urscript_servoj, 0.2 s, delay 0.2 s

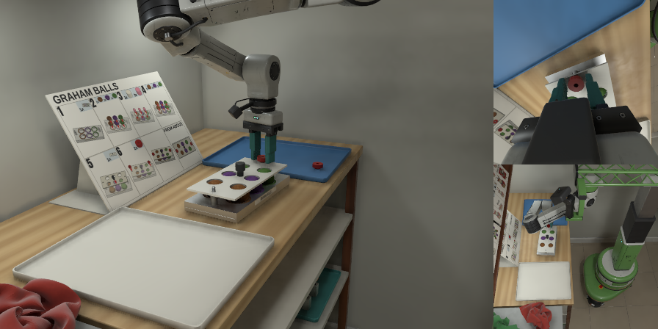R joints -31 83 123 124 -64 -67 7, 574 -124 73, 0 0 -100, -96 29 0, 38. Torso joints 542. Base. Camera 128 958 448, 39 -86 -32, -91 -41 -1
servoj([-0.5471, 1.4520, 2.1523, 2.1720, -1.1194, -1.1762, 0.1170])
rq_move(152)
set_torso([0.542])
set_base([0.000, 0.000, 0.0000])

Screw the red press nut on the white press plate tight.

servoj([-0.6796, 1.2671, 2.0396, 2.1820, -1.0451, -1.3906, -0.7127])
set_base([0.000, 0.000, -0.0003])
